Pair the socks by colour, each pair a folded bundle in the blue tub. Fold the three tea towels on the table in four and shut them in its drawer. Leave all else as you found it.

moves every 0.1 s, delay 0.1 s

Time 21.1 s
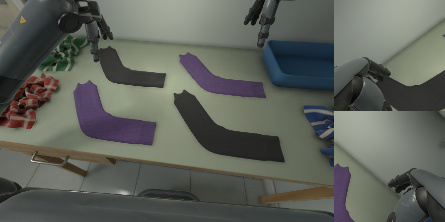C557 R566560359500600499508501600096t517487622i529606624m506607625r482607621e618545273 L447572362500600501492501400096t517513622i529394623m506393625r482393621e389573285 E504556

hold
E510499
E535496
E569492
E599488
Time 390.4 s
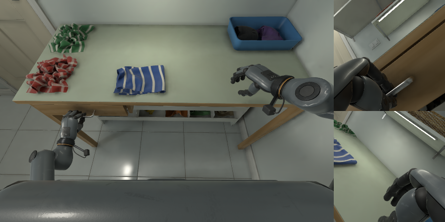C561 R566609336487594532464466587029t517524623i526570625m506570625r485569621e624525239 L396664337501557582500582443000t517459623i524449625m506450623r487446620e427616215 E500560

Lm500505497
hold
hold
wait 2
L500499495
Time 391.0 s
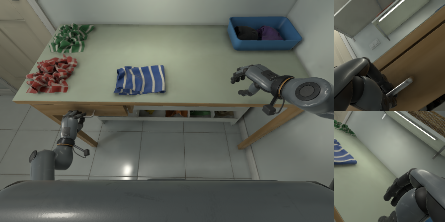C561 R566609336487594532464466587029t517524623i526570625m506570625r485569621e624525239 L396664337501557582500582443000t517459623i524448625m506451623r487447620e427616215 E500560

L500499489
L500499480
L500499473
L500499469
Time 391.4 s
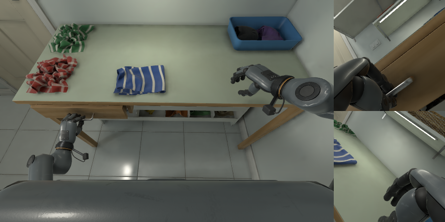C561 R566609336487594532464466587029t517524623i526570625m506570625r485569621e624525239 L395664330501557582500582443000t517459623i524448625m506451623r487447620e429614210 E500560

L500499469e507492479
L500499470e506491480
L500499470e507492482
L500499470e509492483
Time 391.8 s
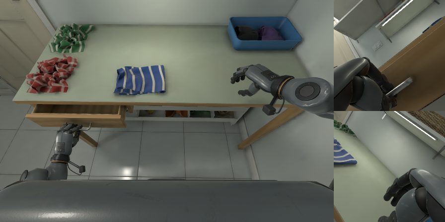C561 R566609336487594532464466587029t517524623i526570625m506570625r485569621e624525239 L395664317501558582500582442000t517460623i524448625m506451623r487447620e432611201 E500560

L500499470e509492483
L501499470e508491484
L501499470e508491485
L501499470e508491486
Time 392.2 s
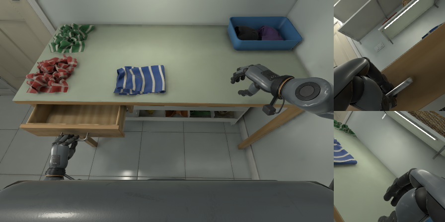C561 R566609336487594532464466587029t517524623i526570625m506570625r485569621e624525239 L395664304501558582500582442000t516460623i524448625m506451623r487447620e436607194 E500560

L501499470e508491486
L501499470e508491487
L501499471e508491488
L501499471e508491489
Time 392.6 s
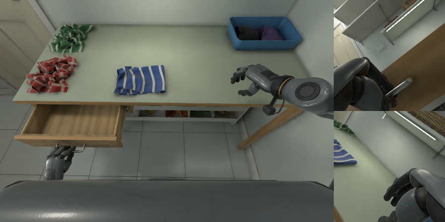C561 R566609336487594532464466587029t517524623i526570625m506570625r485569621e624525239 L395664292501558582500582442000t516460623i524448625m506451623r487447620e439603189 E500560

L501499471e508491489
L502499478e506493492
L502499486e504496495
L502499494e502498498
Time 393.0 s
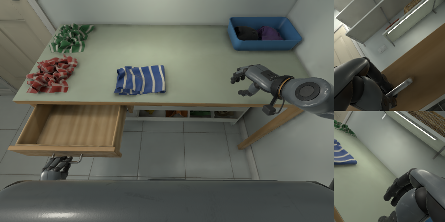C561 R566609336487594532464466587029t517524623i526570625m506570625r485569621e624525239 L395664283501558582500582442000t516460623i524448625m506451623r487447620e442601186 E500560

Le501499499
hold
hold
L502499497
L502499494
